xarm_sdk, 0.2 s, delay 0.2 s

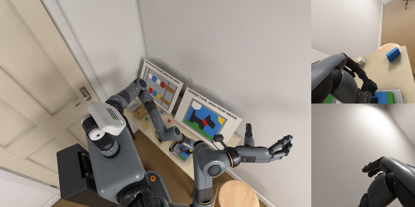R 559 -206 674, 89 44 -13, 46 -86 23, 96, tips 17 -13 122, 29 106 123, 6 107 125, -18 107 121. L 432 24 105, 1 -1 -100, -81 59 -1, 9, tips 16 -28 123, 25 -63 125, 6 -44 64, -13 -41 57. Base. Camera 156 -317 1249, 17 56 -81, 91 -40 -9
right.set_servo_cartesian([559.4, -205.7, 673.7, 118.6, -74.6, 88.6])
right.set_gripper_position(850)
right.move_thumb(16.8, -12.7, 121.9)
right.move_index(29.1, 106.0, 123.5)
right.move_middle(5.6, 107.0, 124.6)
right.move_ring(-18.0, 106.8, 121.1)
left.set_servo_cartesian([432.4, 23.7, 105.0, -179.4, -0.3, -125.9])
left.set_gripper_position(83)
left.move_thumb(15.5, -27.8, 123.0)
left.move_index(25.0, -63.3, 124.6)
left.move_middle(5.6, -44.0, 64.0)
left.move_ring(-13.4, -41.1, 56.9)
base.move(0.0, 0.0, 0.0)

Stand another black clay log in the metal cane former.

right.set_servo_cartesian([559.6, -206.5, 673.6, 118.7, -74.6, 88.4])
left.set_servo_cartesian([399.6, 63.9, 96.3, -179.6, -0.7, -141.4])
left.set_gripper_position(0)
left.move_thumb(17.8, -39.4, 120.3)
left.move_index(24.1, -52.2, 121.1)
left.move_middle(5.6, -45.1, 63.3)
left.move_ring(-13.4, -43.0, 56.1)
